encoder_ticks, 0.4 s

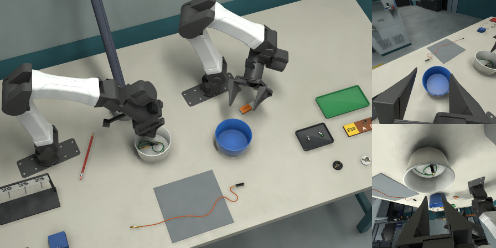R joints 71 -8 121 31 92 1, 178 21 103, 23 54 -81, -93 36 -2, 32. L joints -58 -21 142 78 28 54, 257 298 171, 67 -60 -44, -73 -65 -23, 75. Camera 988 -284 1582, -46 24 -86, 46 89 1
2854,1959,3423,2399,3100,2060,32,1391,1805,3663,2932,2362,2668,75

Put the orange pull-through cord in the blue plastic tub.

2798,1701,3495,2508,3100,2061,47,1391,1805,3663,2932,2362,2668,75
